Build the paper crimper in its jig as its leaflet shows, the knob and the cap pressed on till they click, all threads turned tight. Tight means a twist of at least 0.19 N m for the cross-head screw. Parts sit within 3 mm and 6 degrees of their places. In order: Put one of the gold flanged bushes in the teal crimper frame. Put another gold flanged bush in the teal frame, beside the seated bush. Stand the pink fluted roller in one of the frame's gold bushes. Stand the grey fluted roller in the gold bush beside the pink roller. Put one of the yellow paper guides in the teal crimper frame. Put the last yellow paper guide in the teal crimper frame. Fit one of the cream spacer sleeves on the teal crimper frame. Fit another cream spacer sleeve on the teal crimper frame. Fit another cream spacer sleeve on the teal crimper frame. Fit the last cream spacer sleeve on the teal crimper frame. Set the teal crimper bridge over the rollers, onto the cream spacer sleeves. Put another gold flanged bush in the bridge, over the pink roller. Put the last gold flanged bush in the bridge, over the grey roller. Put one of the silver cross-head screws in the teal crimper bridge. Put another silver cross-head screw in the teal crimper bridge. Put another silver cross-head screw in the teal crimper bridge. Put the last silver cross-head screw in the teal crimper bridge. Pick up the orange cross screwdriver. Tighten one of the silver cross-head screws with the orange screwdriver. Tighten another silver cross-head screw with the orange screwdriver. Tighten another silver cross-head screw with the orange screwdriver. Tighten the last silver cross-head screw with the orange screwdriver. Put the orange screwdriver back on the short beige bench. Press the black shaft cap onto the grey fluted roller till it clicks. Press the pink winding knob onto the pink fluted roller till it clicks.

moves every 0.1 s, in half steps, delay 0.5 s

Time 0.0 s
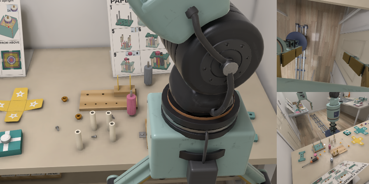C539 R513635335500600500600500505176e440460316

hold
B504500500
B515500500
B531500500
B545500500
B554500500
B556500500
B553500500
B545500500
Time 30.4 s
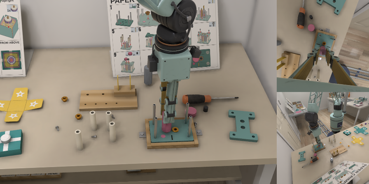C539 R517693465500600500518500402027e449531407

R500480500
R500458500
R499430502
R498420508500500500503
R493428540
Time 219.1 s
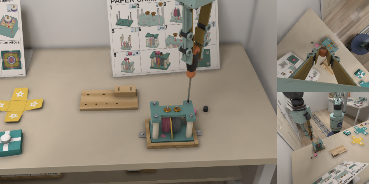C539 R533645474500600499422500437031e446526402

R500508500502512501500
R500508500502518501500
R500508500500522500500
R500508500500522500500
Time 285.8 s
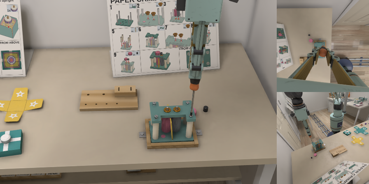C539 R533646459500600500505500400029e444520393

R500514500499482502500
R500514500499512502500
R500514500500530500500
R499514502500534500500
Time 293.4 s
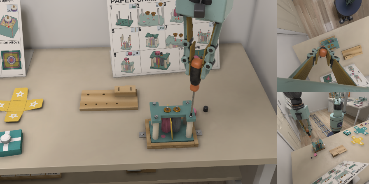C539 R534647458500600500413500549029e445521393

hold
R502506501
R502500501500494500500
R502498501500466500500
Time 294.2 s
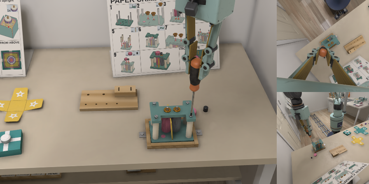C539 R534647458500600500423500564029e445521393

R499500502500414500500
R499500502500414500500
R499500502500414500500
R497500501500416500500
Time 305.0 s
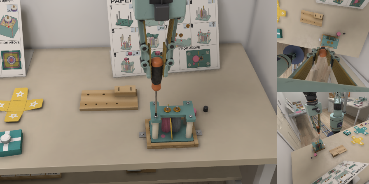C539 R507646457501600500600499496031e426509388

R501506503502586501500
R502506504502586504500
R501506503502586501500
R502506501503586502500
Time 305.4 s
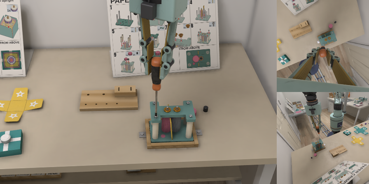C539 R507646457501600499579499439031e426509388

R502506501503586499500
R504506500503586499500
R503506502503586499500
R504506500503588499500
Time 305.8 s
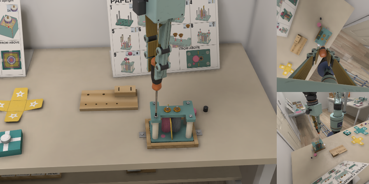C539 R507646458500600499530499405031e427509389

R503506499503588499500
R503506499503586499500
R503506499503586499500
R503506499503586499500
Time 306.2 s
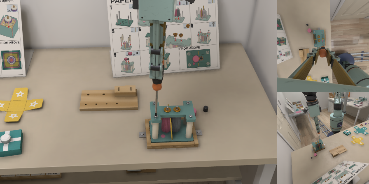C539 R507646458500600499470499405031e427510389

R503508499501586498500
R503508499501586498500
R503508499501586498500
R502508497501586498500
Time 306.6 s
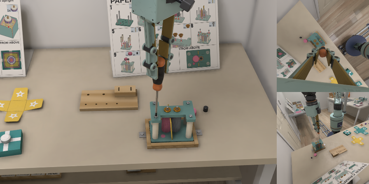C539 R508646458500600499420499440031e428510389

R502508497501586498500
R499508497501586498500
R499508497500576500500
R500508500500546500500
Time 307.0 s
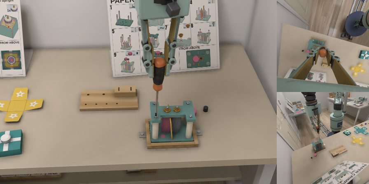C539 R508646458500600499400500497031e428510389

hold
hold
hold
R500500500
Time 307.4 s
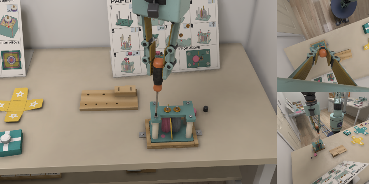C539 R508646457500600500415500553031e428509388

R500496500500494500500
R500494500500466500500
R501496503500434500500
R501498503500418500500
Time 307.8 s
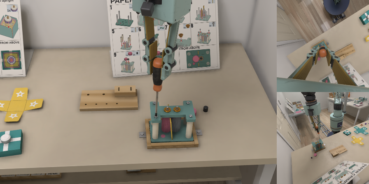C539 R508646457500600500419500559031e428510388

R501500503500416500500
R499498502500416500500
R499500502500414500500
R496500502500414500500
R496500502500416500500
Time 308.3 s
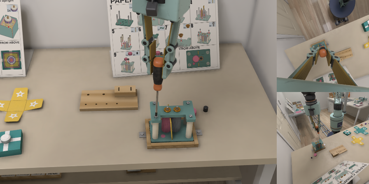C539 R509645457500600500405500532031e428509388

R497500501500416500500
R500500500501416503500
R500500500501416503500
R497500501500416500500
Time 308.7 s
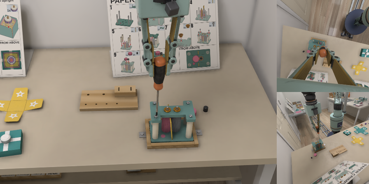C539 R508645458500600500404500471031e427509389

R496500500501414498500
R496500500501414498500
R498500499500414500500
R500498500500416500500
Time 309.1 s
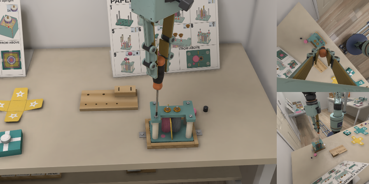C539 R508645458500600500438500422031e428510389

R498500499500416500500
R498500499500416500500
R498500499500414500500
R499500497500414500500
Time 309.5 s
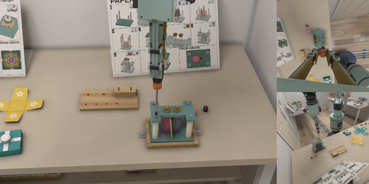C539 R507645458500600500495500400031e427509388

R499500497500416500500
R499500497500416500500
R499500497498414499500
R500500496498414499500
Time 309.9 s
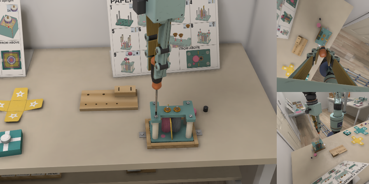C539 R507645458500600500553500415031e427509388

R502500497500414500500
R501500498500416500500
R501500498500416500500
R501500498500416500500
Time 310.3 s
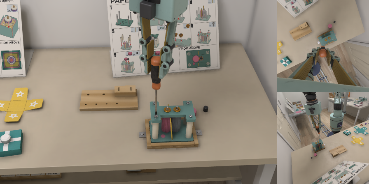C539 R507645457500600500592500461031e426509388

R503500499500414500500
R503502499500420500500
R501508498500438500500
R500512500500474500500
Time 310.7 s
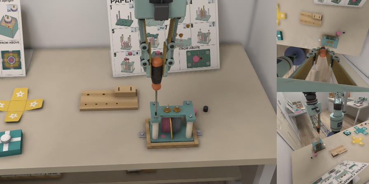C539 R507645457500600500598500522031e426509387

R499510502500526500500
R497508501500566500500
R497508501500582500500
R497508501502586501500
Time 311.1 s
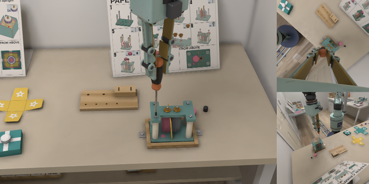C539 R507645456500600500569500572031e427509388

R499508502502586501500
R499508502500586500500
R498508503500586500500
R498508503500586500500
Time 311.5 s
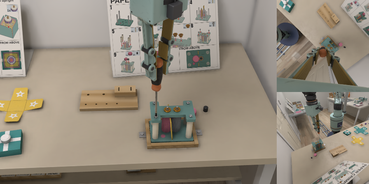C539 R507646457501600500583500555031e427509388

R499508502502586501500
R499508502503586502500
R501508503503586502500
R501508503502586501500
